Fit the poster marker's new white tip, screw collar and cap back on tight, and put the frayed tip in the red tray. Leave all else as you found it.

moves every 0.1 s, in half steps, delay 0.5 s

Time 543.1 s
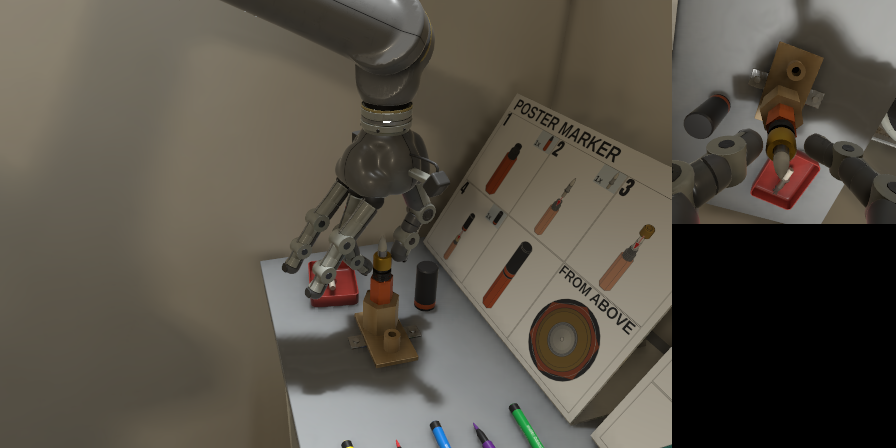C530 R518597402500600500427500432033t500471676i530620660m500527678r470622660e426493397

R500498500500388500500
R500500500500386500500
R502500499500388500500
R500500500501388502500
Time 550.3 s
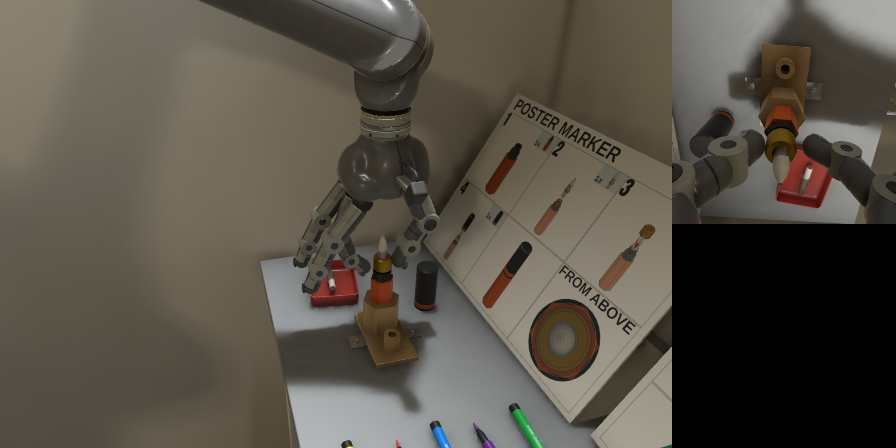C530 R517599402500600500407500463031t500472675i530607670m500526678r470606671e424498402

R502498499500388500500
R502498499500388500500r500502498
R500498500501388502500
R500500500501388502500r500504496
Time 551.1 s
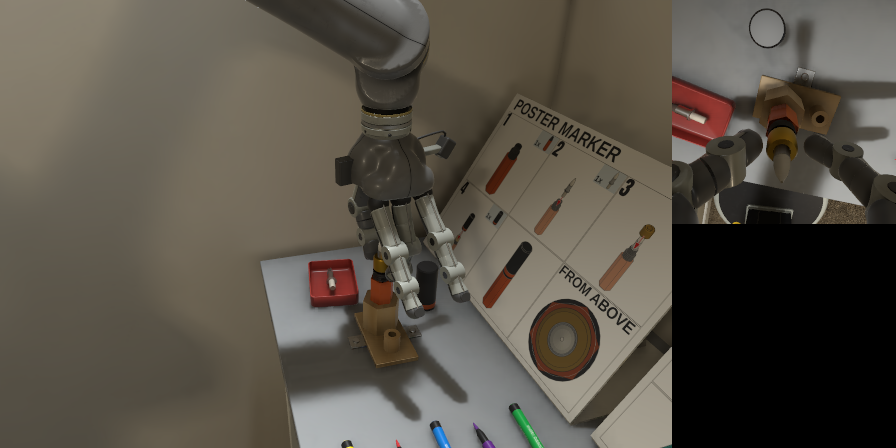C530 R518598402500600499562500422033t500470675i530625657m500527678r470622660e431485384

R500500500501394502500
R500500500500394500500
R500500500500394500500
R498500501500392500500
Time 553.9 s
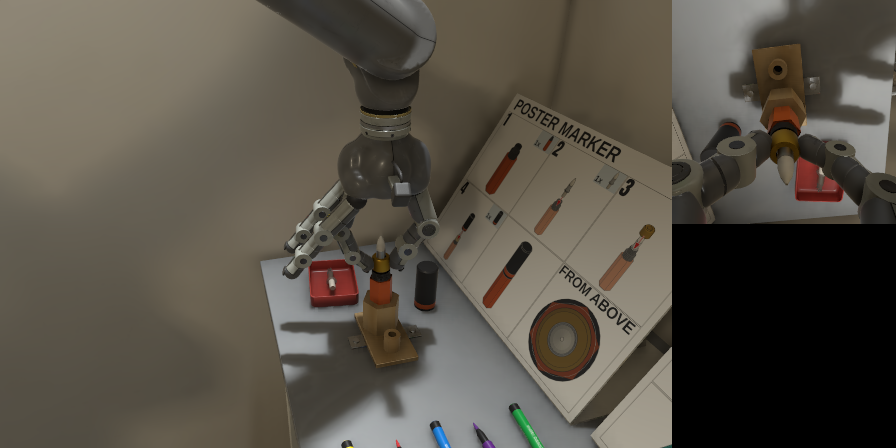C530 R518598402500600500400500498017t500479675i530618663m500520677r470617664e445484351

R500500500500604500500i500493504r500492504
R500500500500606500500
R502500499500608500500
R502500499498608501500t500522490i500497501r500496502
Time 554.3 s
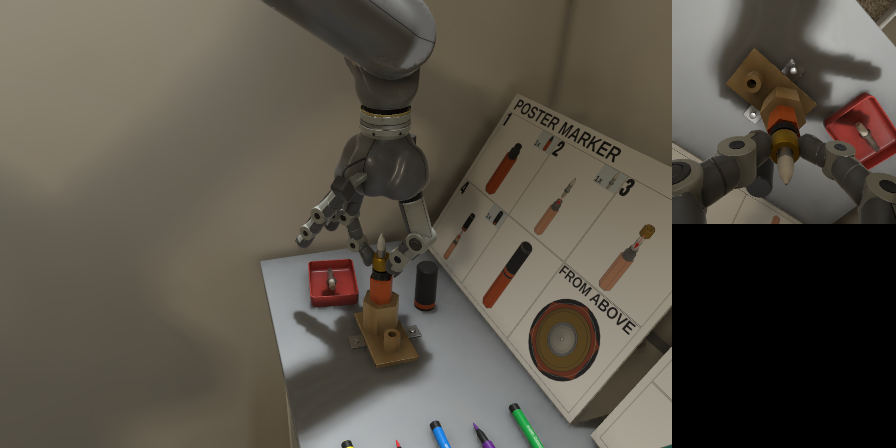C530 R518598403500600500427500568017t500479675i530608670m500520677r470607670e443483356

R502498499498608501500
R502500499500608500500i500497501r500496502
R500500500500610500500i500496502
R499500498500608500500
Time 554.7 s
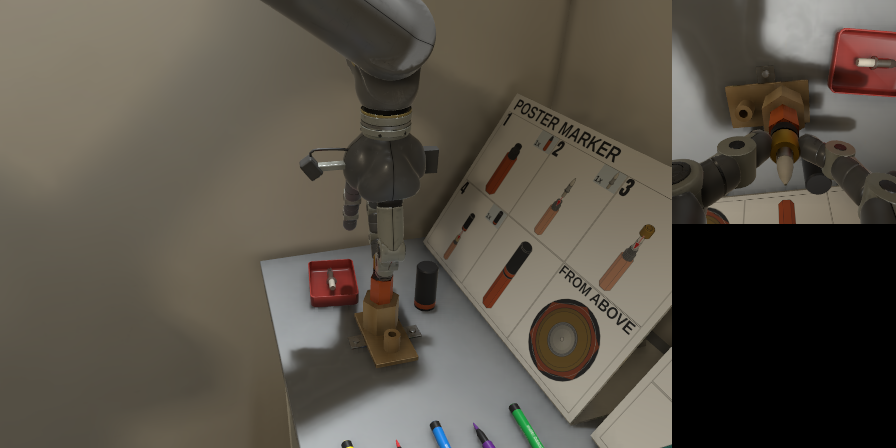C530 R518599403500600500511500599017t500479675i530601674m500520677r470599675e440482364

R499500498500608500500
R499500498500608500500
R499500498498608501500e485508541
R499500498498608501500
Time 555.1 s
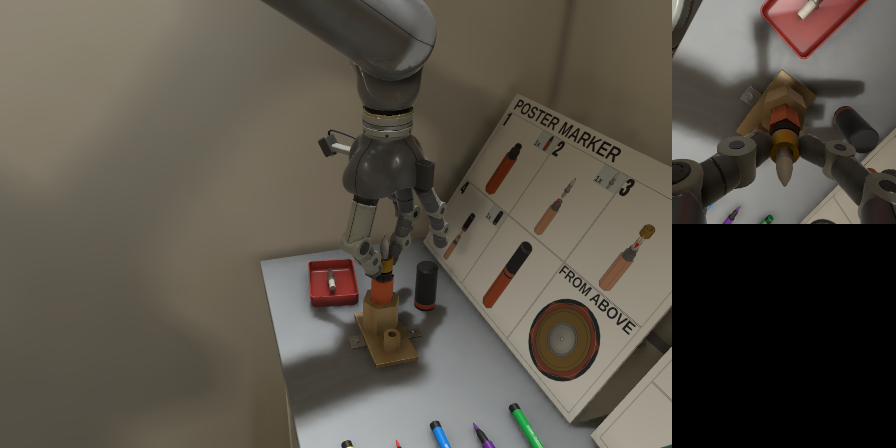C530 R518599403500600500582500558017t500479675i530597675m500520677r470595676e437483370

R499500498500608500500
R498500496500610500500
R499500498500608500500
R499500498500610500500
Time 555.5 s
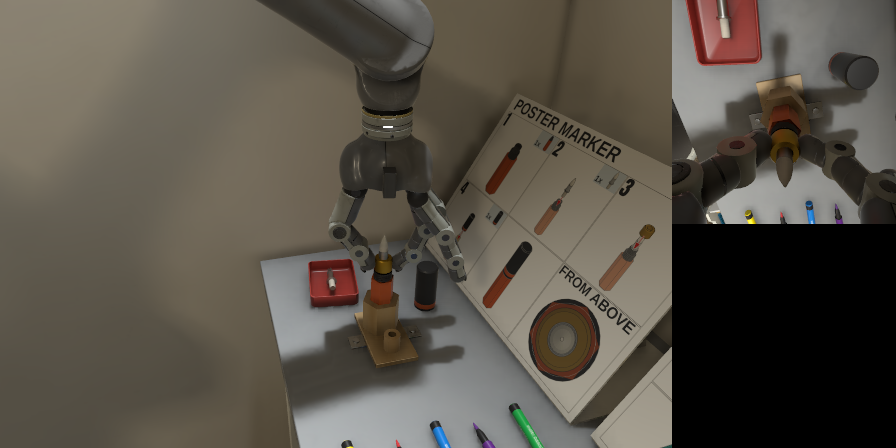C530 R518599403500600500598500478017t500479675i530595677m500520677r470595677e434484378

R499500498500612500500
R497500499500614500500
R497500499500614500500
R497500499498614501500
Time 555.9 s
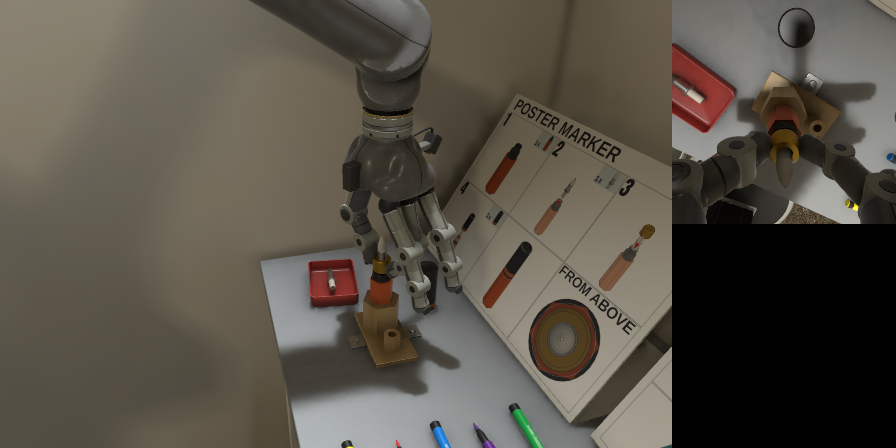C530 R518599402500600500548500413017t500479675i530595677m500520677r470595677e431486385

R498500501498614501500
R496502502500612500500
R498502501500612500500
R500500500500614500500
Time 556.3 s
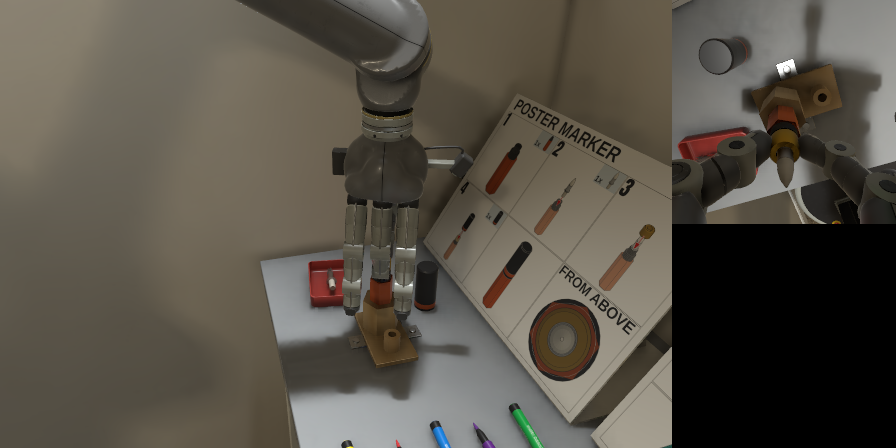C530 R518599402500600501464501407017t500479675i530595677m500520677r470595677e428490393

R501500502500614500500
R498500501500580500500
R498500501500532500500
hold
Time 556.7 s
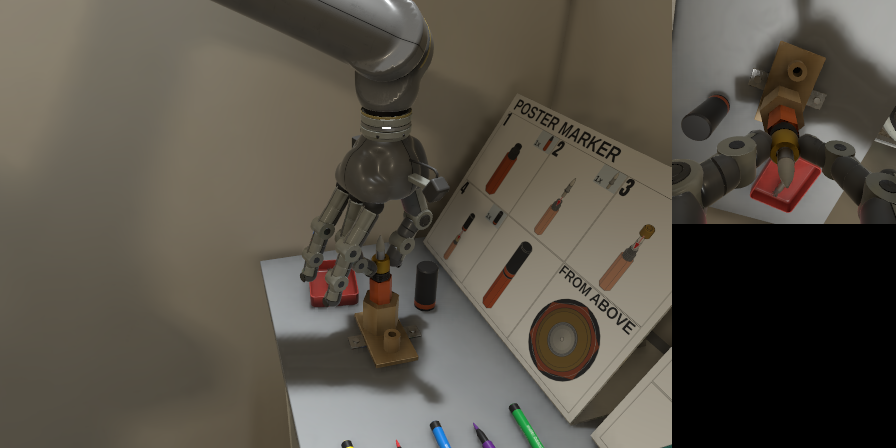C530 R518599402500600500409500459017t500479675i530595677m500520677r470595677e425495399

hold
R498500501t500516494m500477490
Rt500504499m500494498
Rt500499500m500501500
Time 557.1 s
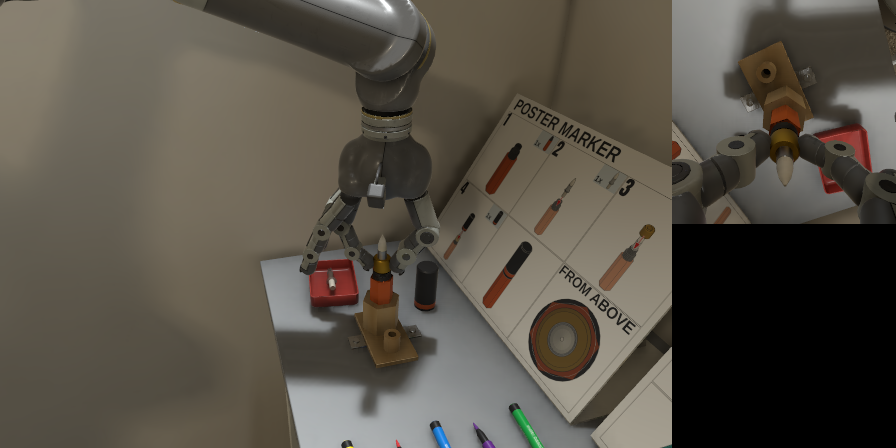C530 R518599402500600500404500526017t500479675i530595677m500520677r470595677e423502406

Rt500498500m500502500
Rt500497499m500503500
Rt500497500m500504500
hold
Rt500498500
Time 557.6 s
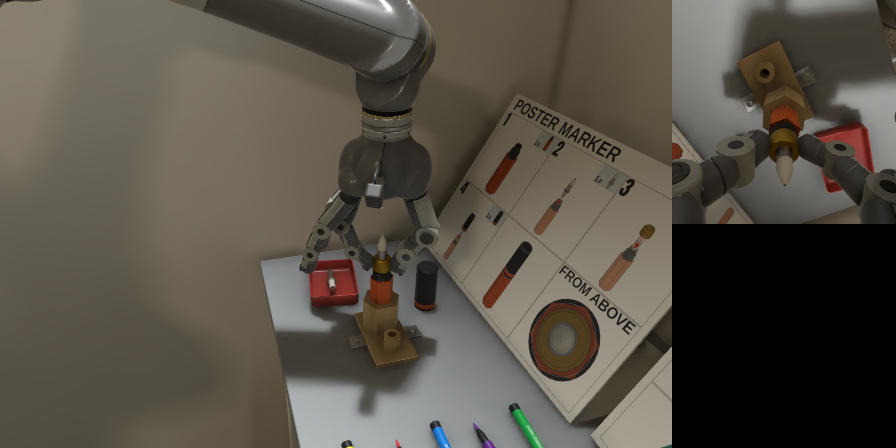C530 R518599403500600500403500526019t500478675i530595677m500520677r470595677e423502406

hold
Ri500513493m500501500r500514493
R500492500t500498500i500517491m500501500r500517491
R500466500i500517490r500517490
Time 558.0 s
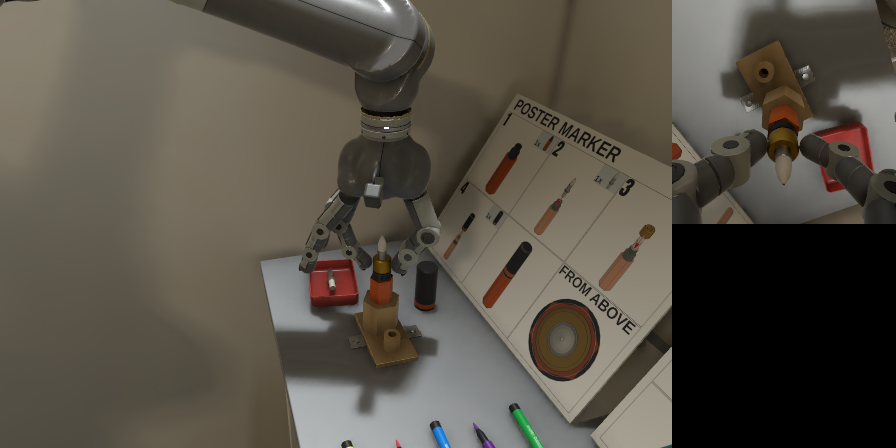C530 R518599403500600500403500526027t500474675i530595677m500524678r470595677e423502406

R500440500500486500500i500515489m500501500r500514490
R503424503500446500500i500511491r500512491
R511426506500410500500t500494500i500511491m500506500r500511491
R522442512498398501500i500508494r500508494
R533464523498394501500
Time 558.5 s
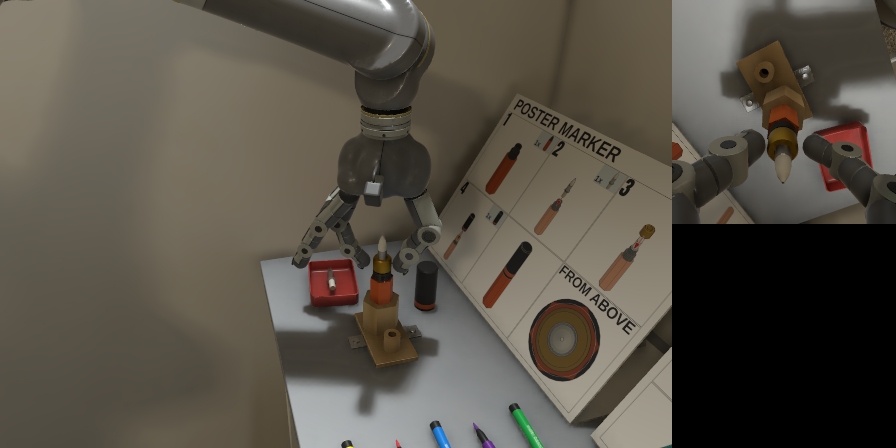C530 R518596403500600500403500526031t500472675i530610669m500526678r470609669e422501406

R549496534500394500500
R557524539502394499500
R555550538503394501500r500501499
R545566531500394500500r500502498
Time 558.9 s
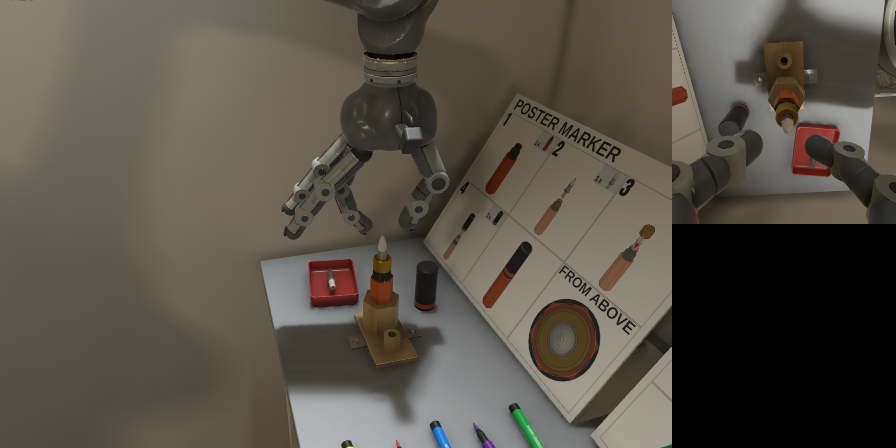C530 R520581404500600500405500469038t500468675i530623658m500530678r470623659e424491398

R533578521502396499500
R519580514502404499500
R509570507502426499500
R502550506504452498500
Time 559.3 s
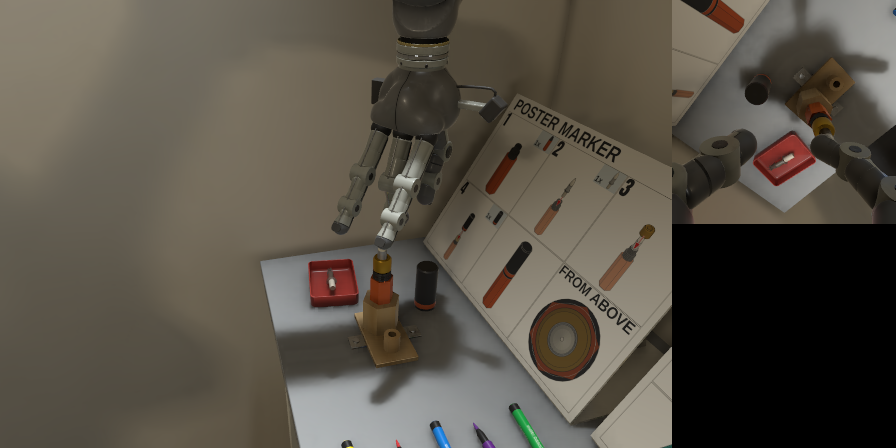C530 R531584412499600499459499409043t500466675i530625657m500532678r470623659e437499391

R500526500502478499500
hold
Rr500503497
hold
